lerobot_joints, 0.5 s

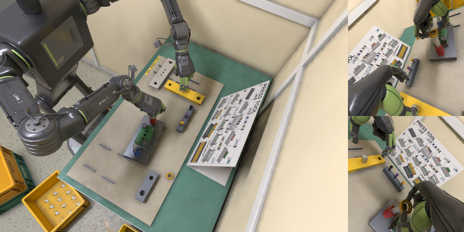R joints 98 23 -108 110 55 -62 79, 479 2 149, 0 0 -100, 94 34 0, 16, tips 17 24 107, 18 67 108, 6 45 64, -10 42 57, -22 41 52. L joints 101 57 -112 103 94 -40 -1, 511 206 155, 0 0 -100, -71 71 0, 70, tips 15 -4 124, 24 -89 126, 7 -89 125, -10 -40 66, -21 -40 59. Torso joints 479. Base. Camera 719 -380 972, -16 44 -88, 89 46 7
{"right_j1.pos": 98.5, "right_j2.pos": 23.5, "right_j3.pos": -107.6, "right_j4.pos": 109.5, "right_j5.pos": 55.0, "right_j6.pos": -62.0, "right_j7.pos": 79.0, "right_grip.pos": 17, "right_thumb_x.pos": 17.2, "right_thumb_y.pos": 24.5, "right_thumb_z.pos": 106.8, "right_index_x.pos": 17.5, "right_index_y.pos": 67.3, "right_index_z.pos": 107.9, "right_middle_x.pos": 6.2, "right_middle_y.pos": 44.7, "right_middle_z.pos": 64.1, "right_ring_x.pos": -10.5, "right_ring_y.pos": 42.3, "right_ring_z.pos": 57.1, "right_little_x.pos": -21.6, "right_little_y.pos": 41.1, "right_little_z.pos": 51.9, "left_j1.pos": 101.4, "left_j2.pos": 57.1, "left_j3.pos": -111.6, "left_j4.pos": 102.9, "left_j5.pos": 94.4, "left_j6.pos": -39.7, "left_j7.pos": -1.4, "left_grip.pos": 73, "left_thumb_x.pos": 14.7, "left_thumb_y.pos": -4.0, "left_thumb_z.pos": 124.4, "left_index_x.pos": 23.8, "left_index_y.pos": -89.0, "left_index_z.pos": 125.7, "left_middle_x.pos": 6.7, "left_middle_y.pos": -89.3, "left_middle_z.pos": 125.5, "left_ring_x.pos": -9.7, "left_ring_y.pos": -40.1, "left_ring_z.pos": 65.9, "left_little_x.pos": -21.4, "left_little_y.pos": -39.5, "left_little_z.pos": 59.3, "t1.pos": 478.9, "forward.pos": 0.0, "left.pos": 0.0, "turn_left.pos": 0.0}

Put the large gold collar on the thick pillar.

{"right_j1.pos": 97.7, "right_j2.pos": 23.4, "right_j3.pos": -107.9, "right_j4.pos": 109.3, "right_j5.pos": 54.0, "right_j6.pos": -61.7, "right_j7.pos": 79.4, "right_grip.pos": 1, "right_thumb_x.pos": 16.7, "right_thumb_y.pos": 26.5, "right_thumb_z.pos": 105.6, "right_index_x.pos": 18.4, "right_index_y.pos": 61.6, "right_index_z.pos": 105.4, "right_middle_x.pos": 6.2, "right_middle_y.pos": 44.8, "right_middle_z.pos": 64.1, "right_ring_x.pos": -10.7, "right_ring_y.pos": 42.5, "right_ring_z.pos": 56.7, "right_little_x.pos": -21.1, "right_little_y.pos": 40.6, "right_little_z.pos": 52.2, "left_j1.pos": 101.4, "left_j2.pos": 57.1, "left_j3.pos": -111.6, "left_j4.pos": 102.9, "left_j5.pos": 94.4, "left_j6.pos": -39.7, "left_j7.pos": -1.4, "left_grip.pos": 73, "left_thumb_x.pos": 14.8, "left_thumb_y.pos": -3.9, "left_thumb_z.pos": 124.3, "left_index_x.pos": 23.7, "left_index_y.pos": -89.2, "left_index_z.pos": 125.7, "left_middle_x.pos": 6.8, "left_middle_y.pos": -89.5, "left_middle_z.pos": 125.5, "left_ring_x.pos": -9.7, "left_ring_y.pos": -40.5, "left_ring_z.pos": 65.2, "left_little_x.pos": -21.2, "left_little_y.pos": -39.5, "left_little_z.pos": 59.4, "t1.pos": 478.9, "forward.pos": 0.0, "left.pos": 0.0, "turn_left.pos": 0.0}
